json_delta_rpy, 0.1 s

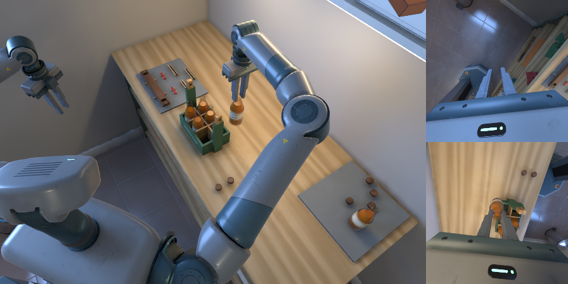R 703 -144 301, 0 0 -100, -80 61 0, 24. L 444 481 258, 0 0 -100, 100 0 0, 24. Base. Camera 12 -298 1034, 52 19 -83, 35 -94 0

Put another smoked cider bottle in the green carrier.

{"right": {"position": {"x": -5.5, "y": 16.7, "z": -5.2}, "grip": 0.00}, "left": {"position": {"x": 0.0, "y": 0.3, "z": -0.1}}}
